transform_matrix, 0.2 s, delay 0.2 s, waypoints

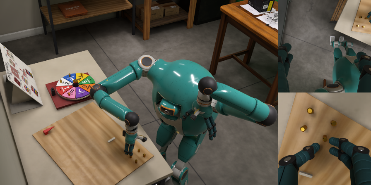R 427 -13 71, 2 0 -100, 91 42 2, 18, tips 0 -18 146, 12 17 147, -12 17 147. L 330 291 411, 0 0 -100, 0 -100 0, 126, tips 0 75 145, 12 -74 147, -12 -74 147. Base. Camera 1204 700 1426, -56 -49 -67, -67 74 3
right matrix: -0.417 0.909 0.024 0.427 0.909 0.417 0.005 -0.013 -0.006 0.024 -1.000 0.071; gripper: 0.018; thumb: 0.000 -0.018 0.146; index: 0.012 0.017 0.147; middle: -0.012 0.017 0.147
left matrix: 1.000 0.001 -0.001 0.330 0.001 -1.000 -0.003 0.291 -0.001 0.003 -1.000 0.411; gripper: 0.126; thumb: 0.000 0.075 0.145; index: 0.012 -0.074 0.147; middle: -0.012 -0.074 0.147
base: 0.000 0.000 0.000

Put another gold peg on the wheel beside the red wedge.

right matrix: -0.417 0.909 0.024 0.426 0.909 0.417 0.005 -0.014 -0.005 0.024 -1.000 0.061; thumb: 0.000 -0.018 0.147
left matrix: 1.000 0.002 0.000 0.330 0.002 -1.000 -0.002 0.291 0.000 0.002 -1.000 0.411
